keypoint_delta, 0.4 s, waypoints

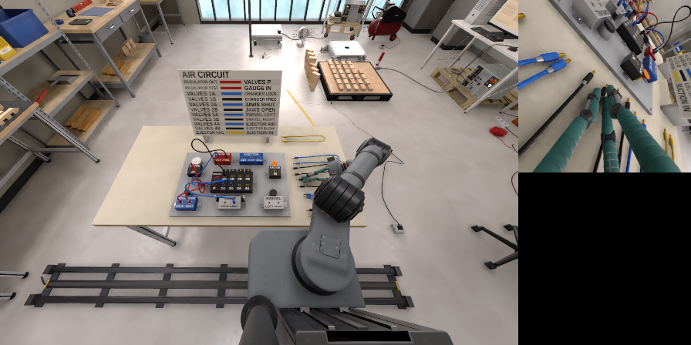R 253 833 497, -87 50 -1, -50 -87 -1, 15. Base. Head 0 57. Camera 841, 0 84 54, 100 0 0

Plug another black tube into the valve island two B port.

R500485500493487500508513500 B500500500
